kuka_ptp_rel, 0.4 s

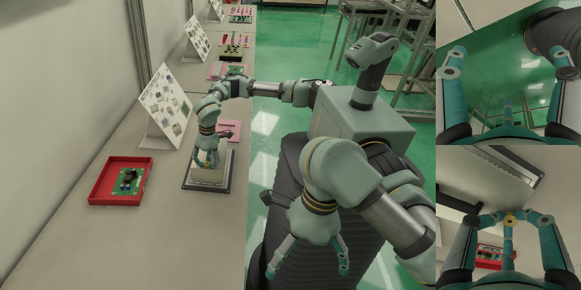R joints 84 30 -80 105 -135 120 137, 480 -114 109, 1 0 -100, 24 97 0, 20, tips 0 -15 145, 16 11 145, -17 9 146. L joints 149 77 -113 122 -119 147 -101, 299 397 311, 0 0 -100, 0 -100 0, 142, tips 0 82 147, 71 -41 147, -71 -41 147. Torso joints 357. Base. Camera 492 703 823, -5 -79 -61, -100 5 1

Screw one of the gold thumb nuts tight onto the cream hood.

R: PTP_REL {A1 -0.15, A2 0.04, A3 0.17, A4 0.22, A5 -0.45, A6 -0.02, A7 1.52}
R: GRIP(4.8)
L: PTP_REL {A1 -0.07, A2 -0.04, A3 -0.01, A4 -0.06, A5 0.01, A6 -0.07, A7 0.01}
